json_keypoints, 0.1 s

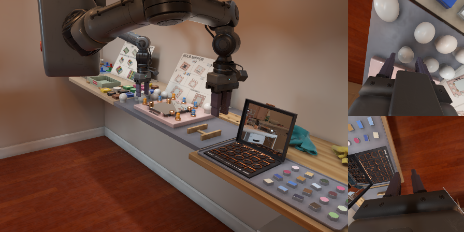R 430 -370 242, 0 0 -100, -95 -32 0, 30. L 378 497 62, 0 0 -100, 82 57 0, 56. Base. Camera -4 -1192 543, 31 89 -33, 95 -31 5
{"right": {"points": [430.1, -369.8, 361.8, 453.7, -362.1, 241.7, 406.5, -378.0, 241.8]}, "left": {"points": [377.5, 497.7, 181.7, 408.8, 519.1, 61.6, 346.3, 475.4, 61.7]}, "base": [0.0, 0.0, 0.000]}

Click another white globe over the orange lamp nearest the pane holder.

{"right": {"points": [429.9, -369.8, 361.8, 453.6, -362.2, 241.8, 406.5, -378.1, 241.8]}, "left": {"points": [376.4, 497.5, 158.6, 407.8, 518.9, 38.6, 345.3, 475.2, 38.7]}, "base": [0.0, -0.1, 0.000]}
